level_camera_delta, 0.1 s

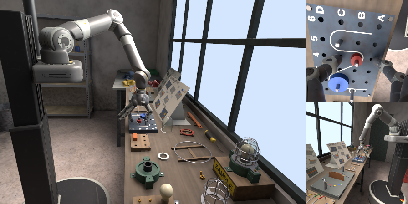R -61 480 1061, -2 100 -1, -98 -2 -20, 68, tips 0 -47 176, 30 122 159, 0 45 178, -30 125 157. Base. Camera 531, 2 32 95, 100 -6 0

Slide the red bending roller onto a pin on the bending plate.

R500484500500501500498t500502500i500503497m500500500r500500500
